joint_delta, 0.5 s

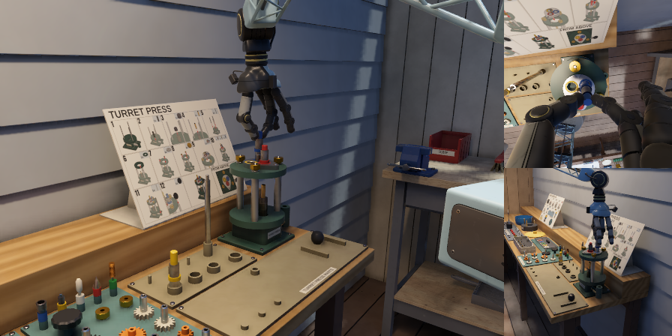R joints -22 61 -44 61 35 69 59, 931 12 301, 2 -8 -100, 25 -96 9, 9, tips 0 -18 175, 30 96 176, 0 14 177, -30 94 176. Torso joints 702. Camera -99 604 488, 85 -47 -24, -48 -88 2

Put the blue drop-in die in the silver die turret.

R502511507505503483499491t500521490m500468483r500500500
